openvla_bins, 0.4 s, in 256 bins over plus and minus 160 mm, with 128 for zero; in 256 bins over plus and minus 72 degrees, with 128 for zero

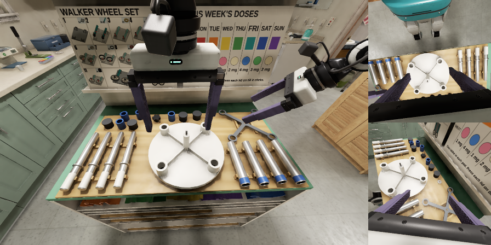R 243 -53 468, -52 32 79, 51 -62 59, 128. L -13 5 310, 0 72 69, -100 3 -4, 128. Base. Head -3 44. Camera 492, 0 -72 -69

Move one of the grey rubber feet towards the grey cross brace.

117 122 138 125 133 135 255 128 128 128 128 128 128 255 128 128 128 128 128
